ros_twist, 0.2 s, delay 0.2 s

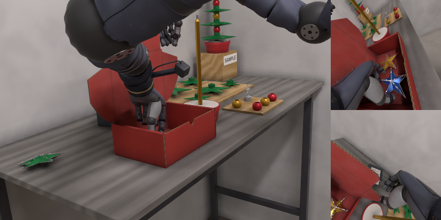R 686 -169 1046, 0 0 -100, 100 10 0, 18, tips 15 30 125, 21 64 126, 4 63 126, -12 64 122, -28 66 109. L 588 4 839, -5 9 -99, -49 87 10, 43, tips 15 -8 124, 15 -89 125, 6 -43 74, -10 -40 66, -21 -39 59. Base. Camera -12 593 1148, 66 -69 -28, -73 -68 -6

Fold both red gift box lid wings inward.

right_twist: {linear: {x: -0.004, y: 0.001, z: -0.008}, angular: {x: 0.00, y: 0.00, z: 0.00}}
right_gripper: {position: 0.018}
right_thumb: {thumb_x: 0.000, thumb_y: 0.000, thumb_z: 0.000}
right_index: {index_x: 0.000, index_y: 0.000, index_z: 0.000}
right_middle: {middle_x: 0.000, middle_y: 0.000, middle_z: 0.000}
right_ring: {ring_x: 0.000, ring_y: 0.000, ring_z: 0.000}
right_little: {little_x: 0.000, little_y: 0.000, little_z: 0.000}
left_twist: {linear: {x: -0.033, y: 0.039, z: 0.201}, angular: {x: -0.24, y: 0.11, z: 0.53}}
left_gripper: {position: 0.063}
left_thumb: {thumb_x: 0.000, thumb_y: 0.070, thumb_z: -0.002}
left_index: {index_x: 0.000, index_y: -0.059, index_z: 0.000}
left_middle: {middle_x: 0.000, middle_y: 0.000, middle_z: 0.000}
left_ring: {ring_x: 0.000, ring_y: 0.000, ring_z: 0.000}
left_little: {little_x: 0.000, little_y: 0.000, little_z: 0.000}
cmd_vel: {linear: {x: 0.000, y: 0.000}, angular: {z: 0.00}}
